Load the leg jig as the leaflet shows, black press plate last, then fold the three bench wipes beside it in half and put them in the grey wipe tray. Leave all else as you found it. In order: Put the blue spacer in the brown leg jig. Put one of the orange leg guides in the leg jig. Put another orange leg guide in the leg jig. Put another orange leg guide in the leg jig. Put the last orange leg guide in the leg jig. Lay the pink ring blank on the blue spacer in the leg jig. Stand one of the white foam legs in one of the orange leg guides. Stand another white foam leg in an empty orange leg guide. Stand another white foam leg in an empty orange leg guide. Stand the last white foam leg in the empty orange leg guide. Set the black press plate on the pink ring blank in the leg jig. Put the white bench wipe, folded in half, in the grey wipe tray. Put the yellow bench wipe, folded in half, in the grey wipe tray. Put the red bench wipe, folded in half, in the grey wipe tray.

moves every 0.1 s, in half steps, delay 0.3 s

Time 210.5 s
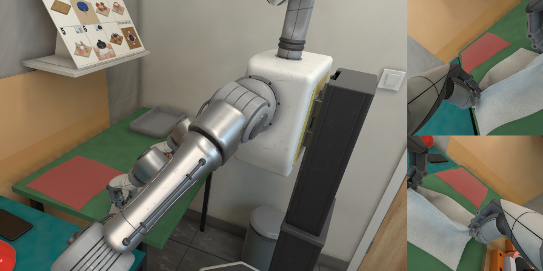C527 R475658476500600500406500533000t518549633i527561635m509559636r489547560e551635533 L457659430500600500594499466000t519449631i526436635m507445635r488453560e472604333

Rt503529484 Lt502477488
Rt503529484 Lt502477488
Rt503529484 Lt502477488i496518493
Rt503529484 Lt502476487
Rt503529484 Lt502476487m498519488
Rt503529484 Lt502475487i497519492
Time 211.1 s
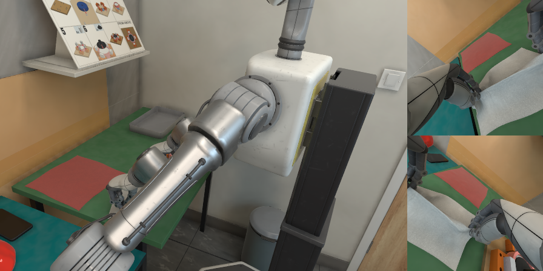C527 R475658476500600500406500533000t518549633i527561635m509559636r489547560e551635533 L457659430501600500594499466000t519448631i526437636m507445636r488453560e472603333

Rt503529484 Lt502476487
Rt503529484 Lt502476487
Rt503529484 Lt502476487
Rt503529484 Lt502476487
R501498502t503529484 Lt502476487
R495496503t503529484 L495494503t502476487
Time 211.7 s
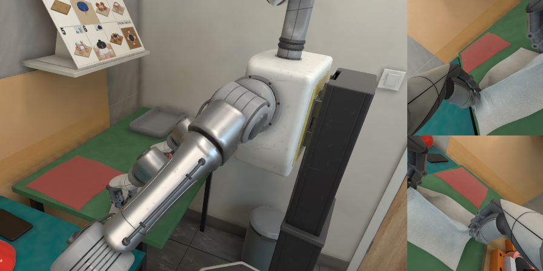C527 R475658476500600500406500533000t518549633i527561635m509559636r489547560e551635533 L457659430500600500594499466000t519448631i526437636m506446636r488453560e472604333

R486492507t503529484 L486490507t502476487
R475486509t503529484e477486508 L474486512t502476487e478484510
R465482513t503529484 L465484513t502476487e473480510
R460478516t503529484 L462478515t502476487e473480510
R460472516t503529484 L462472515t502476487
R463468517t503529484 L464468514t502476487
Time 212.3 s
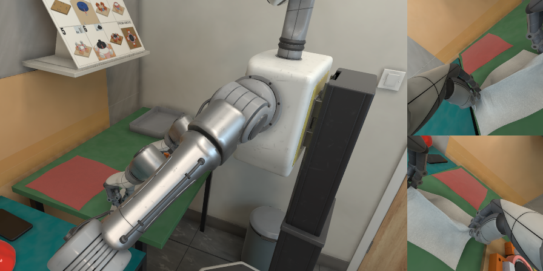C527 R471656477500600500406500533000t518549633i527561635m509559636r489547560e548634534 L454657431501600500594499466000t519448631i526437636m506446636r488453560e470602334

R463466517t503529484 L463464512t502476487
R464464514t503529484 L465464513t502476487
R464462514t503529484 L465462513t502476487
R465462513t503529484 L467460512t502476487
R468460514t503529484 L470458512t502476487
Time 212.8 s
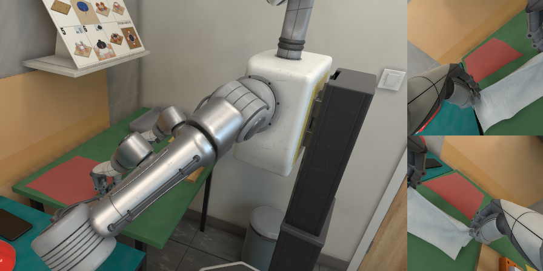C527 R460649481501600500406501533000t518549633i527561635m509559636r489547560e540629535 L443650435501600500594499466000t519448631i526437636m506446636r488453560e463596337

R470456512t503529484e467472507 L472456511t502476487e476468511
R474454512t503529484 L473454510t502476487e475464509
R476452511t503529484 L478452510t502476487
R479452509t503529484 L481450508t502476487
R483454506t503529484 L483454506t502476487
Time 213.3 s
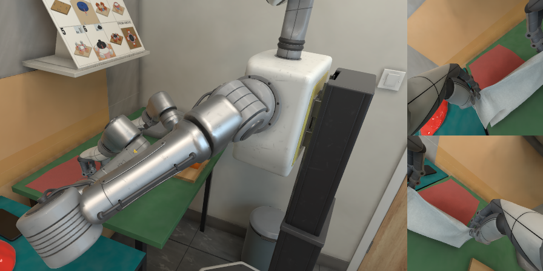C527 R450639485501600500406501533000t518549633i527561635m509559636r489547560e531622535 L433640438501600500594499466000t519448631i526437636m506446636r488453560e457589340

R487458506t503529484 L486460507t502476487
R492468505t503529484e480476506 L490468507t502476487
R493476504t503529484e483474514 L493476504t502476487
R497486502t503529484e488482510 L499486503t502476487
Rt503529484 L501494502t502476487
